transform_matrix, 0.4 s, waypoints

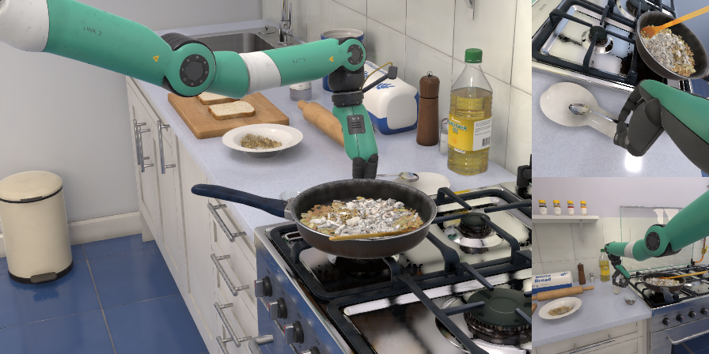R 711 -418 35, 38 12 -92, -81 -44 -39, 0, tips 24 46 134, 27 67 136, 9 55 85. Camera -909 -1034 769, 82 43 -39, 45 -89 -4
matrix: 0.451 -0.807 0.380 0.711 -0.889 -0.443 0.115 -0.418 0.075 -0.390 -0.918 0.035; gripper: 0.000; thumb: 0.024 0.046 0.134; index: 0.027 0.067 0.136; middle: 0.009 0.055 0.085

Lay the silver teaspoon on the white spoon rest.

matrix: 0.453 -0.806 0.381 0.712 -0.888 -0.446 0.112 -0.419 0.080 -0.389 -0.918 0.022; thumb: 0.025 0.050 0.133; index: 0.028 0.061 0.133; middle: 0.009 0.055 0.086
